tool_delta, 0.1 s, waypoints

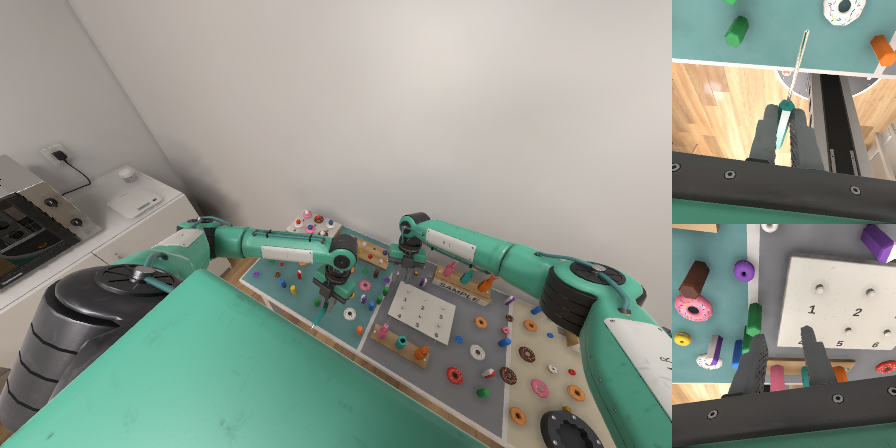R 220 699 373, -8 93 -35, 98 0 -22, 32. L -27 661 263, -22 93 -28, 80 1 -60, 13. Base. Camera 790, 0 75 67, 100 0 0

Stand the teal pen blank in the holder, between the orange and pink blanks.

R576506515495541471500 L488598497501560520494 B500500500
